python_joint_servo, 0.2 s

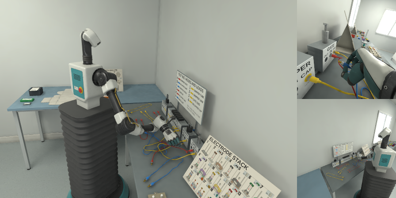R joints -18 42 91 -19 -95 143, 240 -642 65, 17 -54 -82, -59 -72 36, 0, tips 21 36 105, 19 57 107, 6 45 62, -10 43 56, -22 42 51. Torso joints 418. Base. Camera -767 -1162 846, 73 58 -37, 64 -77 4
arm.servo_j([-0.321, 0.731, 1.581, -0.331, -1.651, 2.489])
arm.gripper.move(0.000)
arm.move_thumb(0.021, 0.036, 0.105)
arm.move_index(0.019, 0.057, 0.107)
arm.move_middle(0.006, 0.045, 0.062)
arm.move_ring(-0.010, 0.043, 0.056)
arm.move_little(-0.022, 0.042, 0.051)
torso.move(0.418)
base.move(0.000, 0.000, 0.000)

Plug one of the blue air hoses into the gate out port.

arm.servo_j([-0.144, 0.671, 1.351, -0.372, -1.643, 2.489])
arm.move_thumb(0.022, 0.055, 0.093)
arm.move_index(0.023, 0.038, 0.094)
arm.move_ring(-0.011, 0.043, 0.056)
arm.move_little(-0.022, 0.041, 0.051)
